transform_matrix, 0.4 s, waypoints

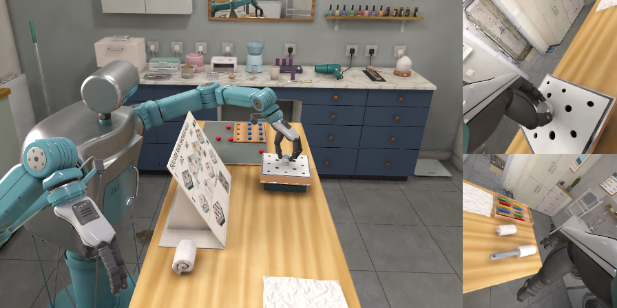R 466 -553 1072, 0 0 -100, 87 -50 0, 96, tips 15 -12 123, 21 106 124, 4 106 125. L 694 272 937, 0 0 -100, -98 18 1, 24, tips 16 -25 124, 21 -65 125, 4 -64 125. Base. Camera 836 -1047 1588, -23 87 -44, 97 26 1
right matrix: 0.501 0.866 0.000 0.466 0.866 -0.501 0.000 -0.553 0.000 0.000 -1.000 1.072; gripper: 0.096; thumb: 0.015 -0.012 0.123; index: 0.021 0.106 0.124; middle: 0.004 0.106 0.125
left matrix: -0.185 -0.983 -0.005 0.694 -0.983 0.185 0.005 0.272 -0.004 0.006 -1.000 0.937; gripper: 0.024; thumb: 0.016 -0.025 0.124; index: 0.021 -0.065 0.125; middle: 0.004 -0.064 0.125
base: 0.000 0.000 0.000

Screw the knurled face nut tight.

right matrix: 0.497 0.868 -0.001 0.466 0.868 -0.497 0.004 -0.552 0.004 -0.003 -1.000 1.072
left matrix: -0.812 -0.583 0.005 0.694 -0.583 0.812 0.003 0.273 -0.006 0.000 -1.000 0.937; gripper: 0.009; thumb: 0.017 -0.047 0.118; index: 0.020 -0.051 0.121; middle: 0.005 -0.057 0.122
base: 0.000 0.000 0.001
